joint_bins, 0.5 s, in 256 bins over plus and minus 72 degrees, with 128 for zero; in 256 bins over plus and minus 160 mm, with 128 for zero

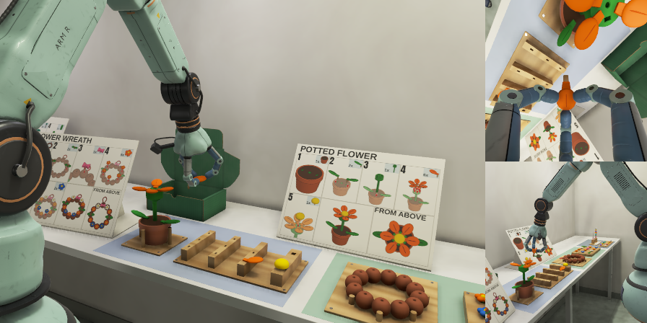R joints -4 21 107 -6 27 -1, 534 29 190, 31 -2 -95, 94 17 30, 27, tips 0 -21 132, 18 10 133, -21 12 133. Torso joints 281. Base. Camera -310 -501 457, 88 42 -21, 44 -90 3

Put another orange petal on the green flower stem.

105 138 110 103 149 139 22 128 127 128 129 129 129 126 129 129 128 128 128 128
